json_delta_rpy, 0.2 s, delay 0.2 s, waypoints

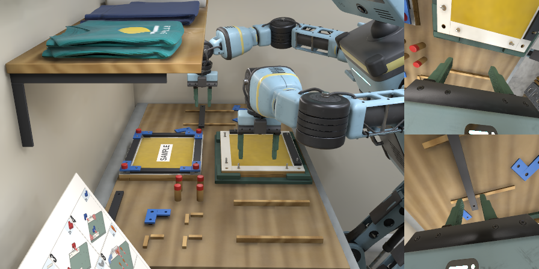R 619 -396 93, -1 1 -100, -100 3 1, 37. L 457 110 121, 0 1 -100, -100 0 0, 80. Base. Camera 577 1239 655, 3 -92 -39, -100 -3 -1

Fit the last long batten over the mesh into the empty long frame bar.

{"right": {"position": {"x": 5.4, "y": -5.7, "z": -12.8}, "rotation": {"roll": -0.4, "pitch": -0.6, "yaw": 1.8}}, "left": {"position": {"x": -1.1, "y": -0.8, "z": -0.7}, "rotation": {"roll": -0.6, "pitch": -0.3, "yaw": 0.3}}, "base": {"forward": 0.1, "left": -0.1, "turn_left": 0.0}}
